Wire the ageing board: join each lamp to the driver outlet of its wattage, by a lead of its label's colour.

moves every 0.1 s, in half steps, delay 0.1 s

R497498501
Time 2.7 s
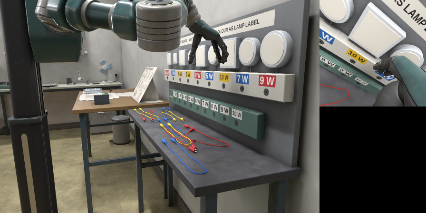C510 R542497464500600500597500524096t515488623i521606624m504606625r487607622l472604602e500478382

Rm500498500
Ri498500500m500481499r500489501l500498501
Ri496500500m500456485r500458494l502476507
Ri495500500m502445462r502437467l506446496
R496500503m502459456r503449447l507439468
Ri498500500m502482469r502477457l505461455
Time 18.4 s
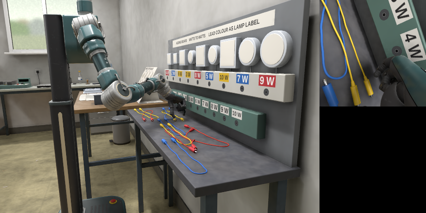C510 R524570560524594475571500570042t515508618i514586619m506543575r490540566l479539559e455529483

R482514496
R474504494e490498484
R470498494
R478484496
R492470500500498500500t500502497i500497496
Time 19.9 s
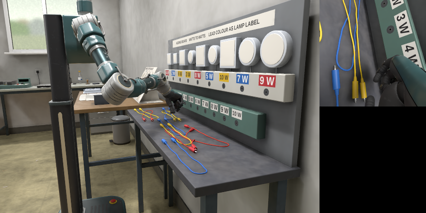C510 R521565559531594484546500589017t517523606i517567608m506543573r490540566l479539560e460520471

R502492502500486500500t500503499i500498499r500501500
R500494502500488500500t501510496i502490495m500500498r500501498l500501498
R500496502500492500500t500501500i500499500m500501500r500501500l501500500
R500496502500494500500t500503499i500498499r500500499l500500499
Rt500497502i499505502r500500501l500500501
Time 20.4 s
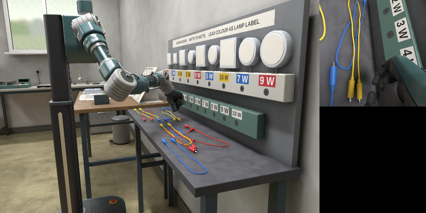C510 R522563560532594488535500594004t517532604i519560605m506543573r490540565l479539559e463517469

Rm500500501
hold
hold
R494496504500510500500t500497500i500503500
R490494508500524500500t499491501i499509500
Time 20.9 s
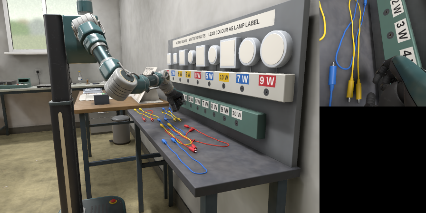C510 R522563560532594488535500594010t517529606i518564607m506544574r490540566l478539560e463516469

R484490514500536500500t498488502i498513500
R480488516500546500500t497485508i498516509
R480486516500552500500t498486511i499510510
R480486516500554500500i499506508
R480486516498554500500t498496504i499504504
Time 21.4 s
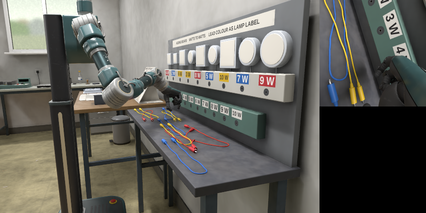C510 R518560563525594477568500574038t515510616i515583617m506544574r490540566l478539560e458525479

R480486516498552500500i500503502
R482486516498552500500t501500500
R482486516498554500500
R482488516498554500500e495516576
R482494514500552500500e497510570
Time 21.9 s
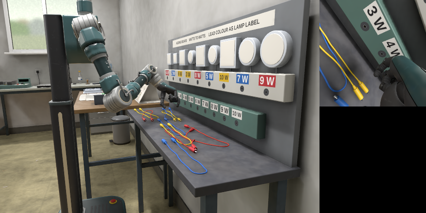C510 R513556566511594468595500532042t515508618i515586619m506544574r490540566l478539560e454535499

R488510510500550500500
R492528504498548500500
R494534498498540500500
R498530496498528500500
R500518498500514500500
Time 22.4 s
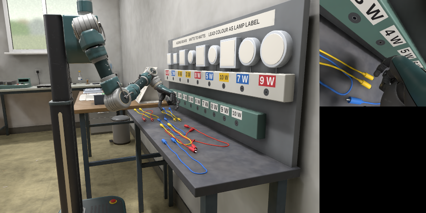C510 R510561567497594466600500491042t515508618i515586619m506544574r490540566l478539560e451537514

hold
R498500502500500498500
hold
hold
R498518500
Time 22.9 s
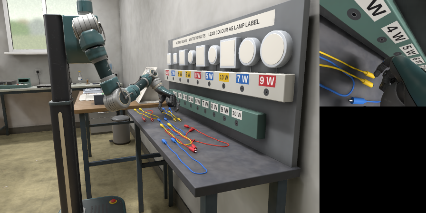C510 R511563567496594466599500487042t515508618i515586619m506544574r490540566l478539560e450537515

R500536500500502500500
R500544498
R500538500
R494528500
R488518500
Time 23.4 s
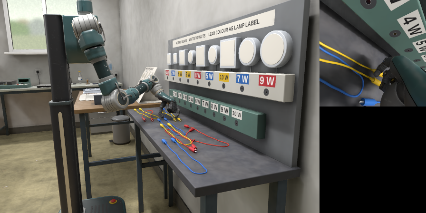C510 R511571567495594466599500486042t515508618i515586619m506544574r490540566l478539560e448538515

R480508498
R476498498
R482486498
R496472500498496500500t500501497i500497496e512496494
R508470498500478500500t501508489i501491488
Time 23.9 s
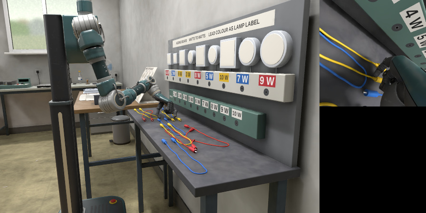C510 R507571566496594466599500486042t515508618i515586619m506544574r490540566l478539560e445539514

R514480492500456500500t501512489i501488489
R514486488500448500500t501511492i501489493
R514486490500448500500t501509497i501490499
R514486492500450500500t502510499i501495500
R514488492500454500500i500495500
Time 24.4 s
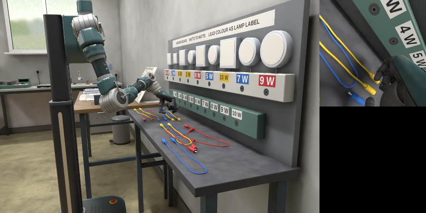C510 R511566564509594467596500526019t516523606i517569608m506544574r490540566l478539560e449536501

R512490492500458500500t500502500i500496499e521476440
R510490494500462498500t500507497i502486494m500500497r500500497l501500498e521474444
R510490494500464498500t499498500i500498500m500499500r500499500l501500500
R508492494502468500500t500499500i500500501m500500501r500500501
R508492494502472500500t500498502i499505503r500500501l500500501
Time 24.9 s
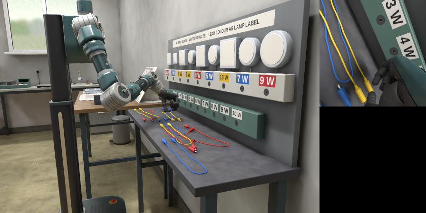C510 R515564562520594471582500557005t517531605i519559605m506543573r490540565l479539559e454530486

R506492496500476500500
R504494498500482500500
R502496498500486500500
hold
hold
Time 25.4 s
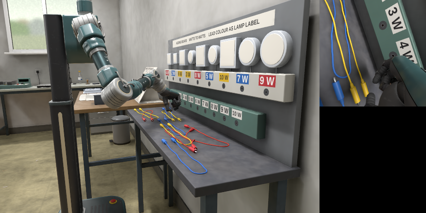C510 R517563561525594476568500573010t517529607i518564608m506544575r490540566l479539560e457526479

hold
R496518500500504500500
R492536496500510500500
R490546494500512500500
R492544496500510500500
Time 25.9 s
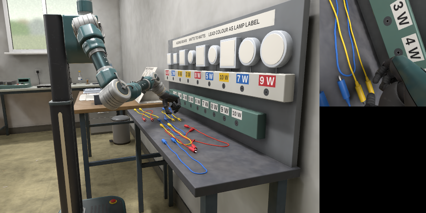C510 R516568560524594476571500570010t517529607i518564608m506544575r490540566l479539560e455527479

R494538496500508500500
R496526498
R498520496
R498518498t500503499i500497500
R500512500t500505499i500495500
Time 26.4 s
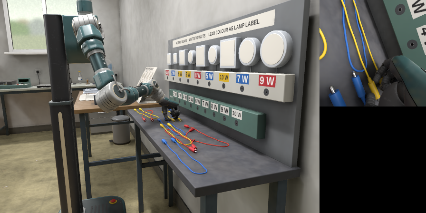C510 R516576559523594475575500567010t517529607i518564608m506544575r490540566l479539560e451529480

R500506502
R500506502t501503500
R500506502t501499500i500500501
R498506502t501501499i500498499m500500499l500500499
Rt501504498i501495498m500500497r500500497l500500497
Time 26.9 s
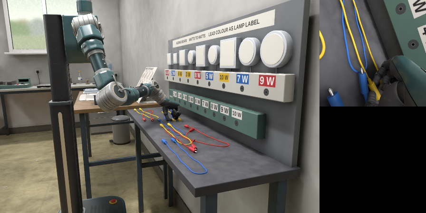C510 R517576559523594475575499567005t517532606i518560607m506544575r490540566l479539560e452529480

Rt501507497i501493497l501500497
Ri501494498m500500497r500500497
Rt501506498i501494499m500500497r500500497l501501498
Rm500500497l501500498
Rt502506498m500500497r500500497l500500498
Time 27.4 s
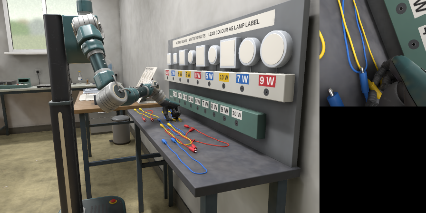C510 R517577560523594475575499567002t517534605i519558606m506544570r490540562l479540556e452529481

Rt501507497i501494498m500500497r500500497l500500498
hold
R496502502m500500497r500501497l500501498
hold
hold
Rm500501498r499501499l500501499
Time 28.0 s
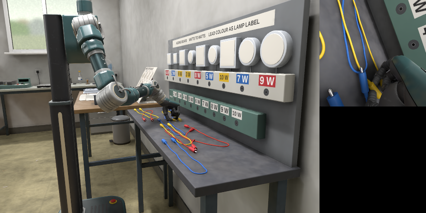C510 R517576560523594475575500567001t517534606i519558606m506544565r490541557l479541552e452529481

R496490502t502513493i502488494m500501499r499502500
R496468502t504521488i504482489
R496444506500498498500t503522487i504481488r500501500
R494430512502492496500t503517490i503485491m500501499r500501498l500501499
R490434522506484494500t502512494i502488494m500501498l500501498e520482484
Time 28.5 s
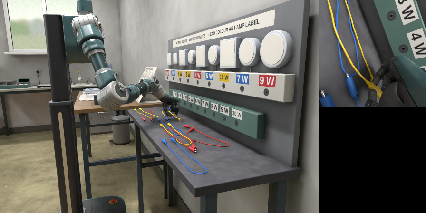C510 R516569560524594475574499568000t517536605i519557607m506545564r490542557l478542552e453529480

R490454530512474492500t502510495i502490495e516482478
R489474536514470490500e506486476
R489484536514468488500t502512494i502489494l500500501
R491488536514468488500t502510494i501490494m500500501
R492494532514468488500t502512493i501489493
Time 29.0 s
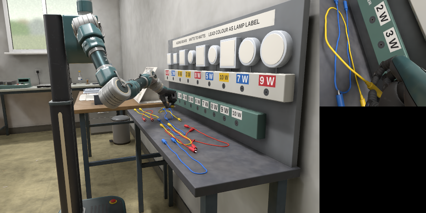C510 R514559569536593493554485583001t517536606i519558607m506546562r490543555l478543550e456525476

R492496532514468488500t502510494i501490494
R492494532514468488500t503512494i501489494l501499500
R493494534514468488500t502511494i501490494
R493496534514468488500
R493494534516468488500
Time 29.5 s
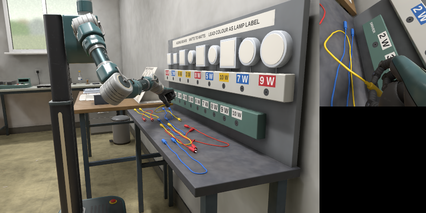C510 R513558579545588516525470592001t516535606i519557607m506546563r490543555l478542551e458521471

R493494534516468488500t503511494i502490495
R493494534514468488500t503513492i502488493
R493494536514468490500t503512494i502489494
R499494534514468490500t502511494i501490494
R504496532514468488500t503513493i501488493
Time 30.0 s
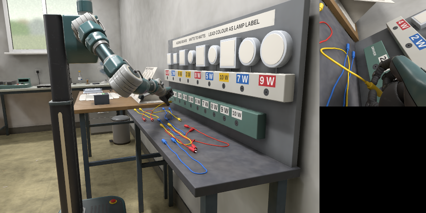C510 R512556589545579541494456590001t517535606i519557607m506546563r490543555l478542551e468513470

R514496526512472490500t503516491i503486492
R524498520510478494500t502512494i502490494
R522498512506486496500t502511495i502490495
Rt502511494
R498498502
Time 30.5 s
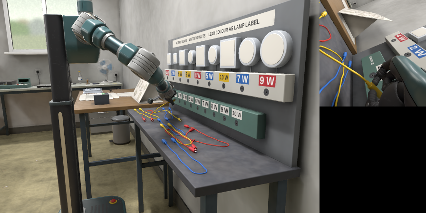C510 R517556594541572556474450583001t517535606i518557607m506546563r490543555l478542551e485498475

hold
hold
R502514514502498494500
R508526522506496488500
R514526524508494488500
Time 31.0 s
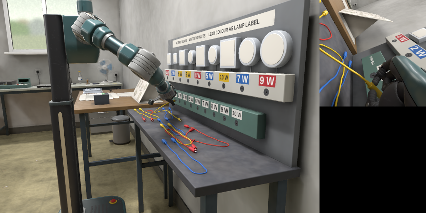C510 R517557596542570558472450582001t517535606i518557607m506546563r490543555l478542551e485499477

R518516518506496492500
R512506510502498496500
hold
hold
hold
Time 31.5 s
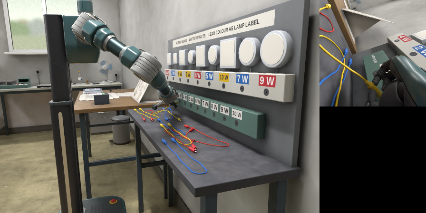C510 R520560599544566561467449579001t517535606i518557607m506546563r490543555l478542551e487501482

R500500500504500500500
R504498500506500502500
R506496500506500502500
R506496502
R506496502
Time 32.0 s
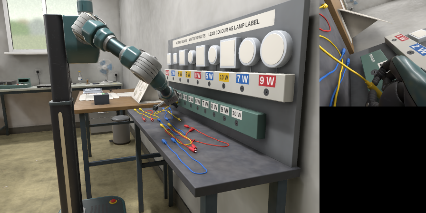C510 R522560599543564564467445577001t517535606i518557607m506546563r490543555l478542551e486502482

R506494502
R504492498t502512494i502489494
R504490496t502514492i503487492
R504488494t502517490i503485490
R504488492t502519488i504483488
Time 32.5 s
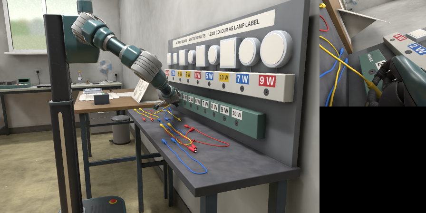C510 R522559598543564564467445577001t518535606i518557607m506546563r490543555l478542551e487501482

R504490494t502521486i504481487
Rt502523485i504479485
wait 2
Ri504479484
R504494500
R504492498
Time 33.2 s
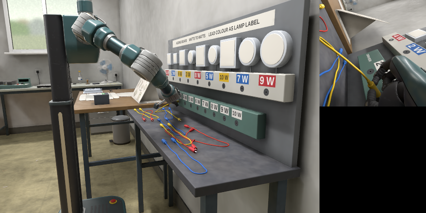C510 R522557597543564564467445577001t518536606i519558608m506546563r490543555l478542551e487500481

R506490498
R508490500
R512492500
R514492502500502498500
R516494502
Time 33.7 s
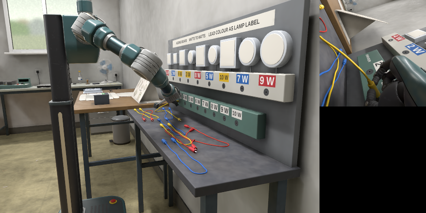C510 R523557597543564564467445577001t519536606i519558608m506546563r490543555l478542551e488499481

R518494502502504496500
hold
R512494498500502496500
hold
hold
